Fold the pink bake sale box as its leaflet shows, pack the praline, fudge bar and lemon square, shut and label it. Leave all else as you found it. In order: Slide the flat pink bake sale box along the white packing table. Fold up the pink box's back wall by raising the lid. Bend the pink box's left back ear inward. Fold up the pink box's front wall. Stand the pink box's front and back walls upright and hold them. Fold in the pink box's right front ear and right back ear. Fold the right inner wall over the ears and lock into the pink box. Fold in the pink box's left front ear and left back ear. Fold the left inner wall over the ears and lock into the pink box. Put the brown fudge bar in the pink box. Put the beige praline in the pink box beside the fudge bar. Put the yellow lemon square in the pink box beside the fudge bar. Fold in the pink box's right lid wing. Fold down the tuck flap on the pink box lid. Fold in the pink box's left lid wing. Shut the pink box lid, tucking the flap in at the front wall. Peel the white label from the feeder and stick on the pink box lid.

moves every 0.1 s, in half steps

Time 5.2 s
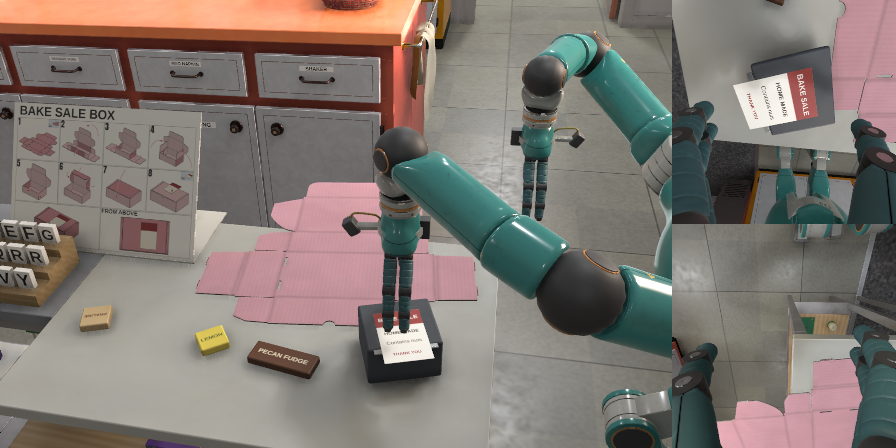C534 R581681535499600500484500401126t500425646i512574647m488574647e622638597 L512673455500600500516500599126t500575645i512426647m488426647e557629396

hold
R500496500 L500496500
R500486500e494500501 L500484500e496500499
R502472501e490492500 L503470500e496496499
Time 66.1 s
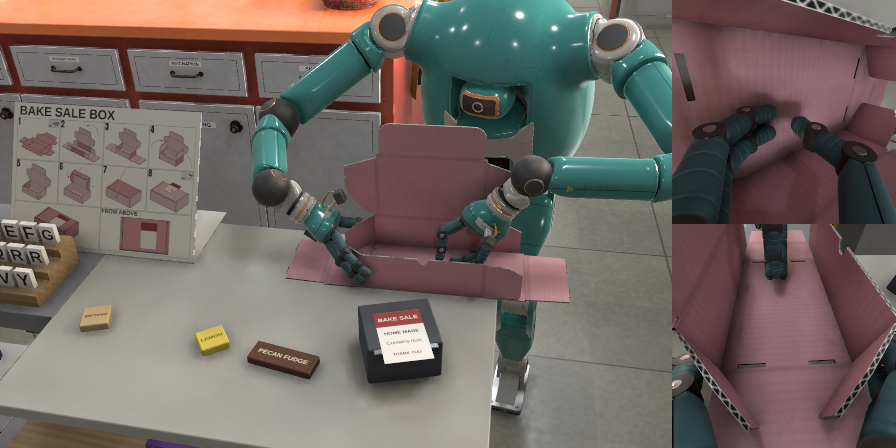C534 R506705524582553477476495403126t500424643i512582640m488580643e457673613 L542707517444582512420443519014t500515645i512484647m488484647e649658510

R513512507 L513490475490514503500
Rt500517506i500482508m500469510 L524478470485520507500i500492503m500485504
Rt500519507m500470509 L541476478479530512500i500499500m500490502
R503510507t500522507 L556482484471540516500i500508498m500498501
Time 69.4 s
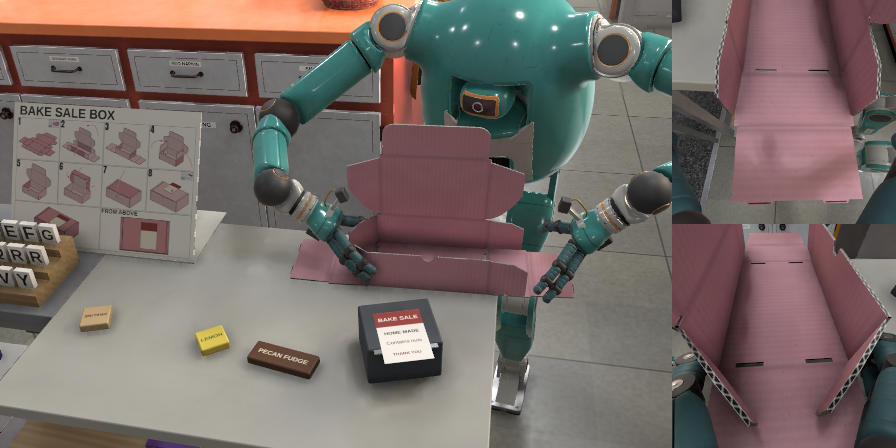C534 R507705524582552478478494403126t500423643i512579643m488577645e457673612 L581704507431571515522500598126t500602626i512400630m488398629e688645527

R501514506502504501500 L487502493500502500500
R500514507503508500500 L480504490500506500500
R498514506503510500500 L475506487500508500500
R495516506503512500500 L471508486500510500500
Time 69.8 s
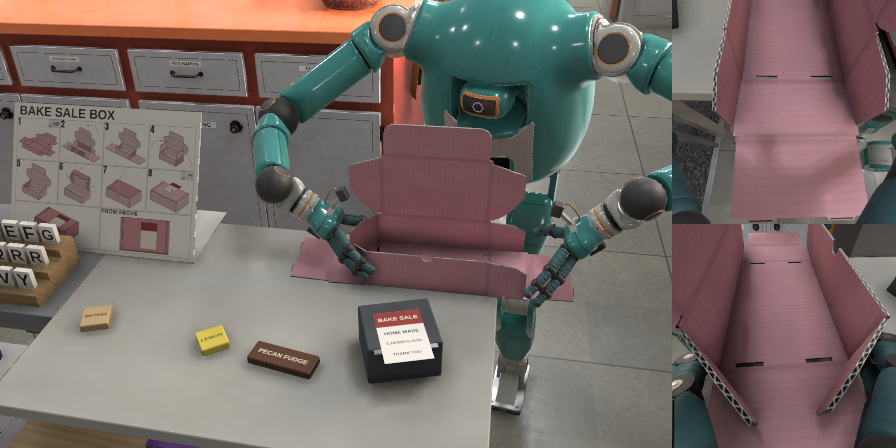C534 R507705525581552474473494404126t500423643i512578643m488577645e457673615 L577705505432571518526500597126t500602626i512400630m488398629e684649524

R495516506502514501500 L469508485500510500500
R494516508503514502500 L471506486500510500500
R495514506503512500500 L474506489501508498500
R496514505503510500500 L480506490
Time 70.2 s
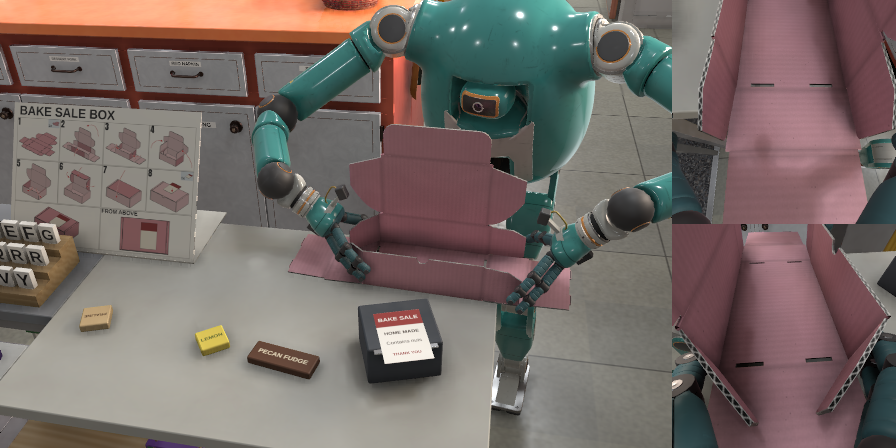C534 R507705525579552468466494406126t500423643i512579643m488577645e456673619 L571706502433571523533500595126t500602626i512400630m488398629e677654521

R496516505503508500500 L486504492500502500500
hold
L498500499
hold
Rt500524506i500490503
Lt500494505i500507504m500506504
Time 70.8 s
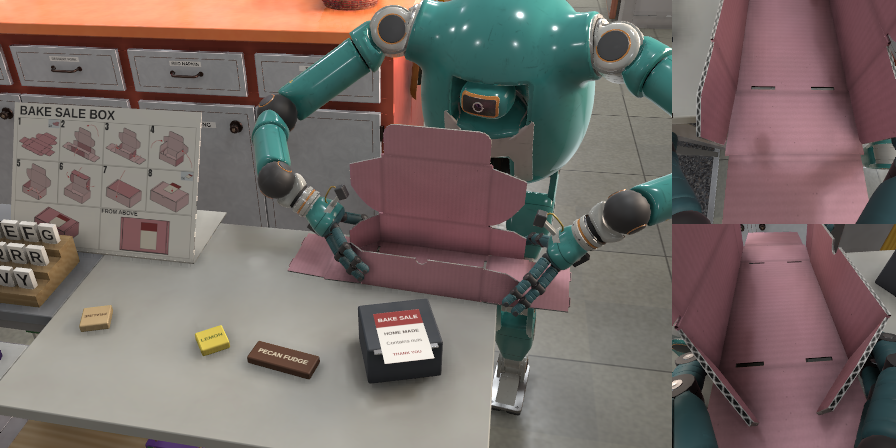C534 R506705525579552467465495407126t500423643i512579643m488577645e456673619 L570706502433571523533500594126t500602626i512400630m488398629e676655520

Lt500488510i500513508m500513508
Lt500488510i500513508
Lt500489509i500512508m500511507
Lt500489508i500512508m500510507
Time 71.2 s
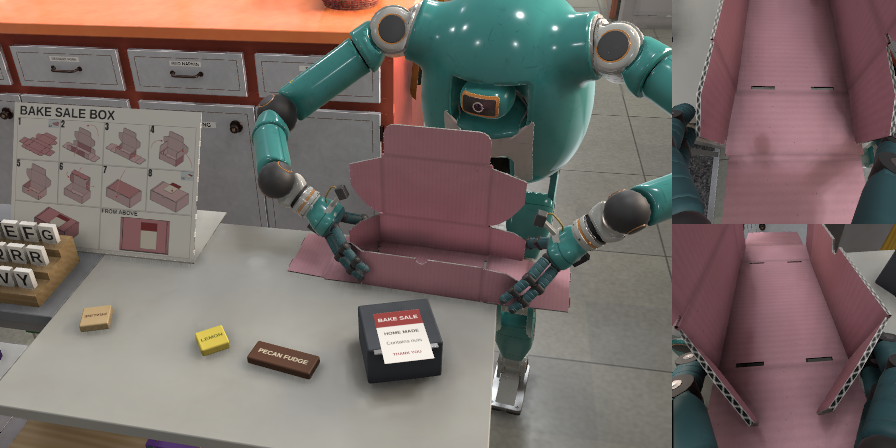C534 R506705525579552467465495407126t500423643i512579643m488577645e456673619 L570706502433571524533500594126t500589637i512415640m488412638e676655520

Lt500501499i500511507m500513508
Li500511505m500513507
Li500512503m500513505
Li500510502m500511503
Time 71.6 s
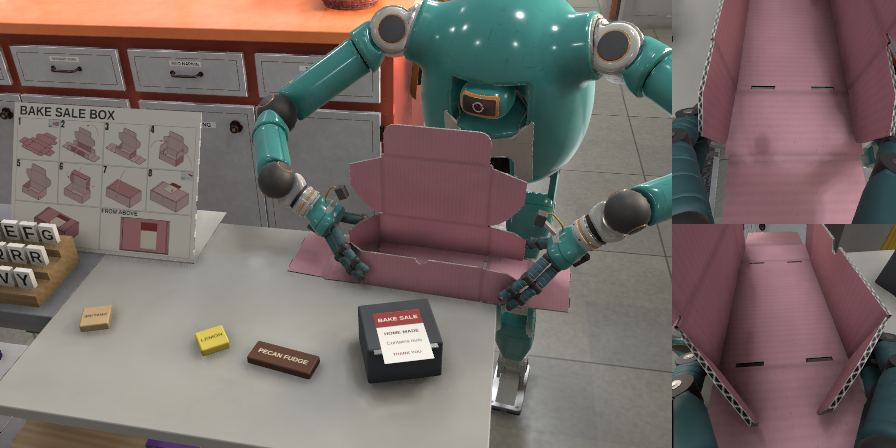C534 R506705525579552467465495407126t500423643i512579643m488577645e456673620 L570706502433571523533500594126t500591635i512429646m488427646e676655520

Li500513501m500511501
Li500513500m500513500
Li500508501m500512500
Li500497500m500512500
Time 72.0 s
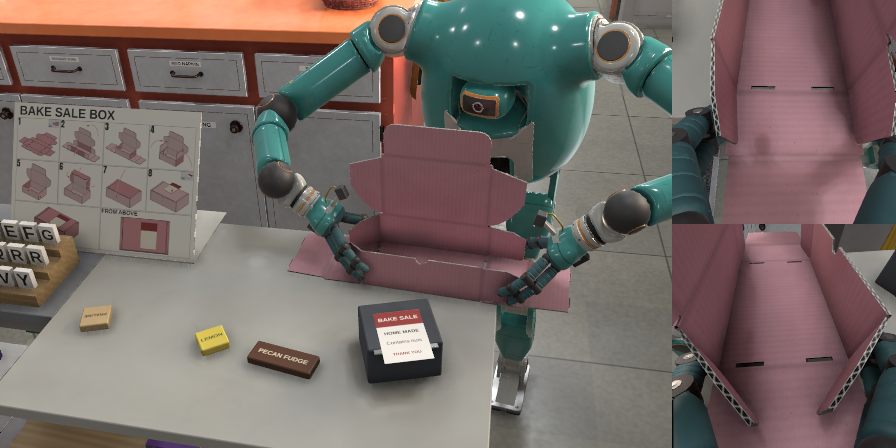C534 R506705525579552467465495407126t500423643i512579643m488577645e456673620 L570706502433571523533500594126t500591635i512440647m488442647e675655520

Lm500512500
Lt500482511i500506501m500504501
Lt500472514i500518501m500510501
Lt500465514i500526501m500519501
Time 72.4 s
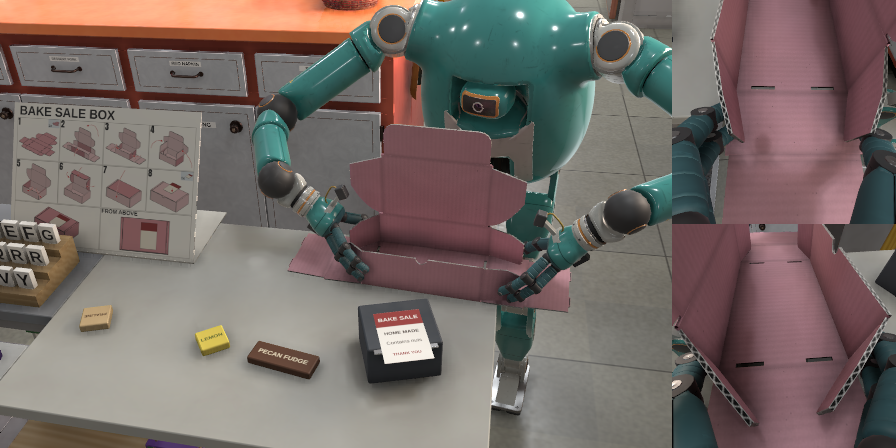C534 R506705525579552467465495407126t500423643i512579643m488577645e456673620 L570706502433571524533500594108t500573645i512446648m488450647e676655520

Lt500474508i500522500m500525499
Lt500478504i500526497m500520497
L500502500t500475498i500525495m500516496
Lt500475495i500522495m500513496
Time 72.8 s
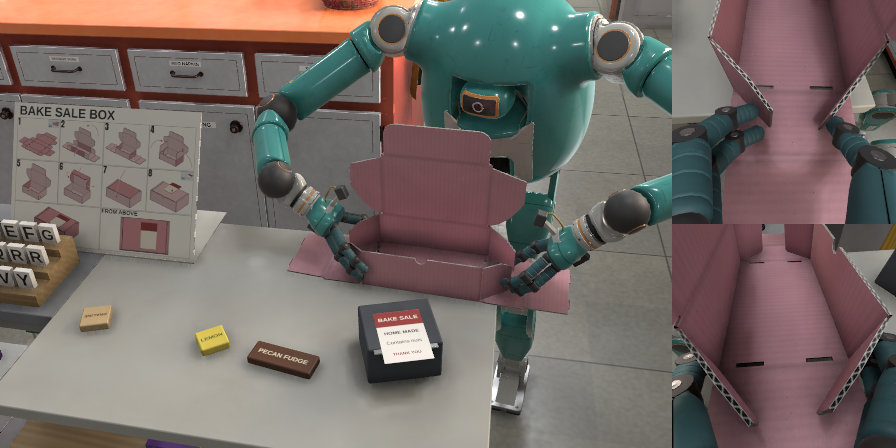C534 R506705525579552467464495407126t500423643i512579642m488577645e456673620 L570706502433571524533500594056t500547649i512471645m488476644e676655520

Rt500524507i500491504 Lt500481494i500515497m500510498
L499500502i500510499m500507499
Lt500490497i500510501m500509501
L499500502t500496499i500506500m500504501
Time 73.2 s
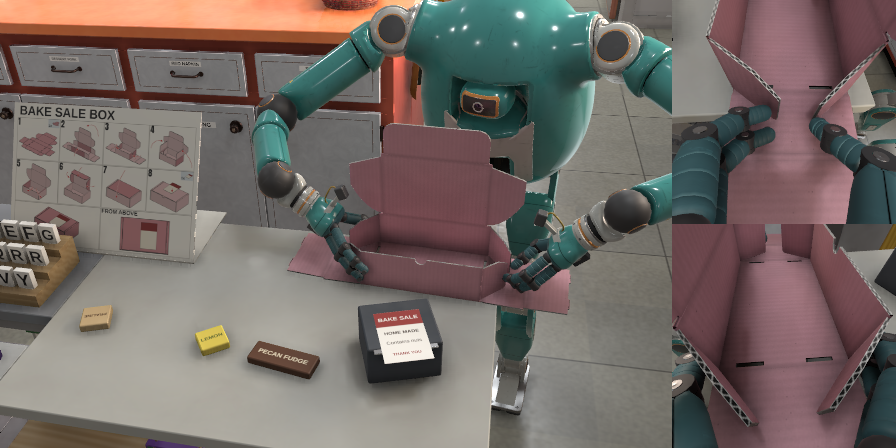C534 R506705525579552467464495407126t500423643i512580643m488577645e456673620 L570706502433571523533500595031t500532644i512481645m488486644e676655520

Lt500503500i500502500m500499502
L499502504500500500500t500505501i500501500
Lm500498501
L499502504
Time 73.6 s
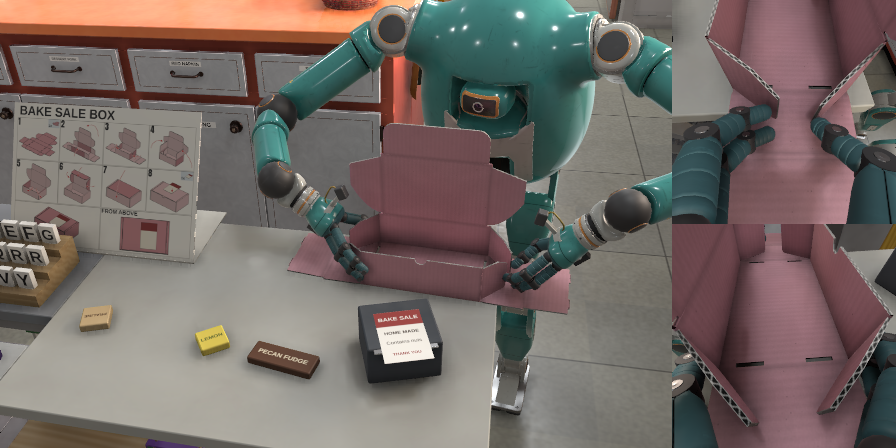C534 R506705525578552467464495407126t500423643i512580643m488577645e456673620 L570706502433571523532500595036t500535645i512480646m488484645e676654520

Lm500499501
L499502504t500503501i500501500m500498501
R499512504 L499502504501498498500t500504501i500501500
Lt500504500i500501500m500498500
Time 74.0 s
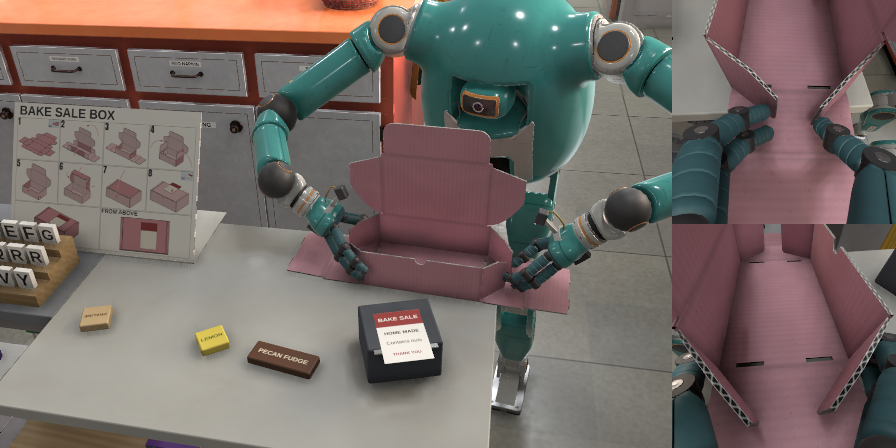C534 R506705525578552467464495407126t500423643i512580642m488577645e456673620 L571706503433571522531500595040t500538646i512479646m488483646e677654520

L498502503500500500500i500501500
L498502503
Rt500525507i500491503 L498502506t500499500m500501500
Lt500496500i500504499m500503500
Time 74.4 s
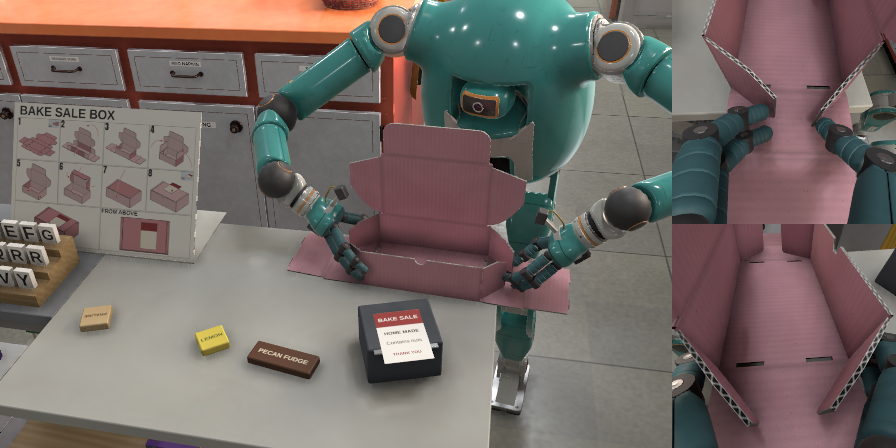C534 R506705525578552467464495407126t500423643i512580642m488577645e456673620 L571706503433571522531500595042t500539645i512478647m488482646e677654520

Li500504499
L499502504
Lt500499500i500504499m500500499
L499502504500498500500t500501500i500503499m500498500
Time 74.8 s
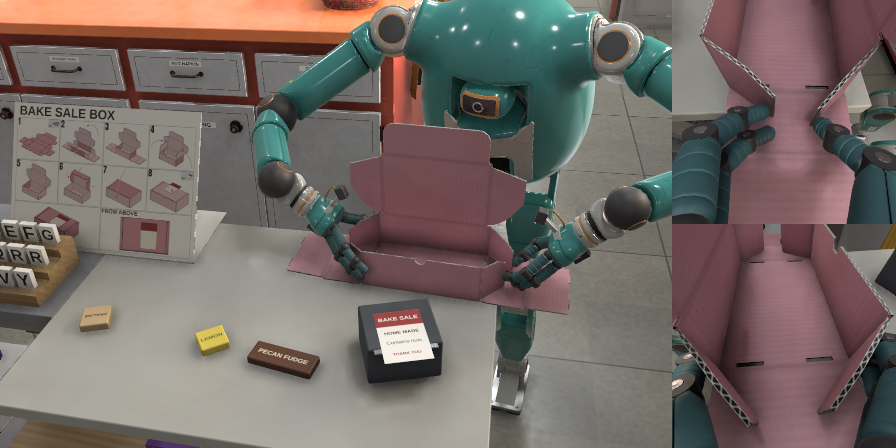C534 R506705526579552467464495407126t500423643i512580642m488577645e456673620 L571706503433571522531500595039t500537645i512478647m488484646e677654521

Lt500502500i500502499
L499502504m500498501
Lt500502500i500502500
Lt500499500i500503499
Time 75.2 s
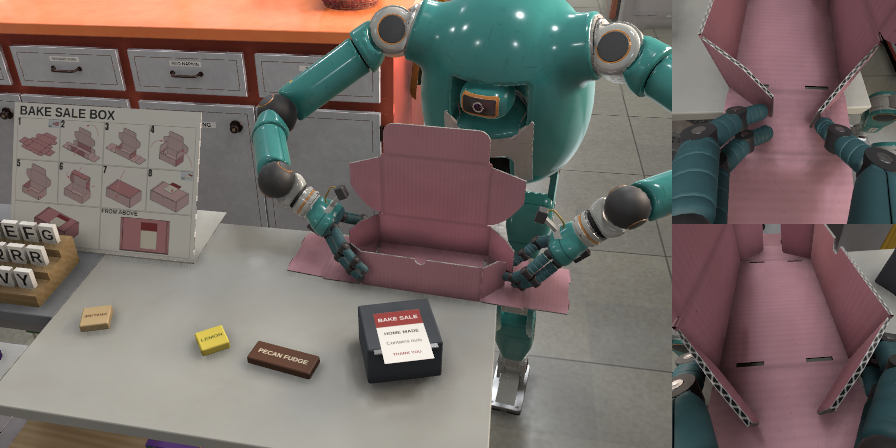C534 R506705526579552467464495407126t500423643i512580642m488577645e456673620 L571706504432571521530501595042t500539645i512477647m488482646e678654521

L499502504t500498500i500505499m500502499
Lt500497500
L494502505501496498500
L488502506501494498500t500499500
